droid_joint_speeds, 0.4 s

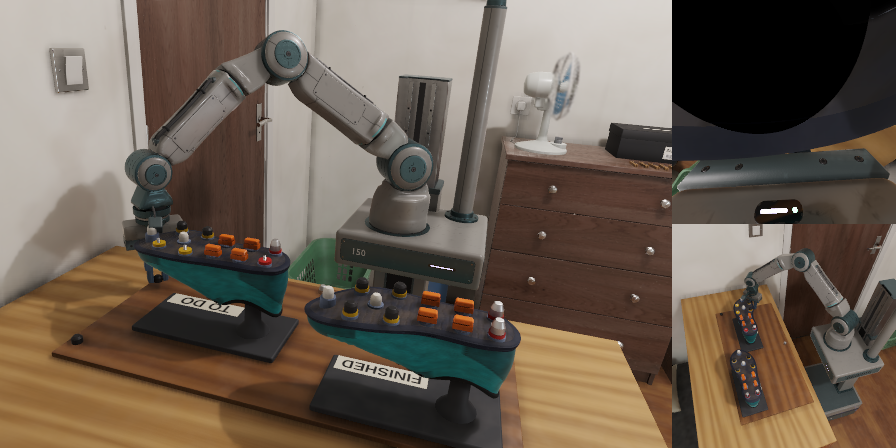R joints 59 49 20 87 -20 48 -79, 465 -418 860, -1 0 -100, 73 -68 -1, 17. Torso joints 516. Base. Camera 1203 182 1334, -89 -27 -36, -31 95 6

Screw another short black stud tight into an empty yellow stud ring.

[0.22, -0.24, 0.30, -0.13, -0.04, 0.44, -0.87, 1.00, 0.000, 0.000, 0.000, 0.000]
